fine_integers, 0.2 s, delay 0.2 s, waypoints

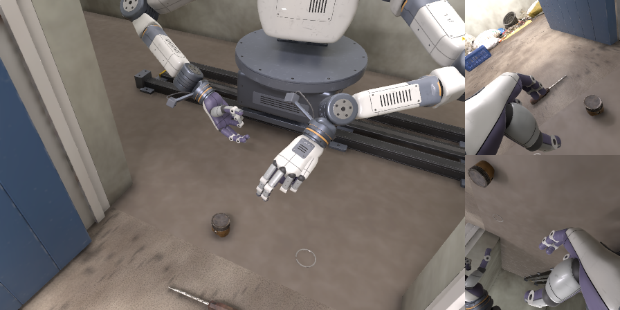R 394 -113 192, 40 90 17, 0 19 -98, 73, tips 15 3 124, 24 91 125, 6 91 125, -10 40 66, -21 39 60. L 593 14 185, 14 -27 -95, -89 39 -25, 73, tips 15 -3 125, 24 -90 125, 6 -90 125, -10 -40 66, -22 -39 60. Base. Camera 1116 51 746, -72 -19 -67, -26 97 1
39418,-11298,19193,-13583,3494,-2860,7306,1467,297,12441,2419,9103,12527,640,9103,12488,-961,4000,6618,-2137,3868,5989,59311,1359,18530,16538,-25956,4877,7257,1493,-264,12464,2427,-9020,12509,619,-9022,12501,-1003,-3999,6583,-2154,-3875,5988,0,0,0

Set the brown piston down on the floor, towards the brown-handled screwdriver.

39484,-11269,19208,-13576,3508,-2824,7373,1509,278,12444,2417,9193,12525,641,9108,12483,-966,4004,6621,-2118,3863,5993,59355,1638,18831,16508,-25946,4945,7267,1508,-225,12442,2424,-9038,12508,615,-9040,12502,-1009,-4003,6586,-2131,-3870,5994,0,1,12
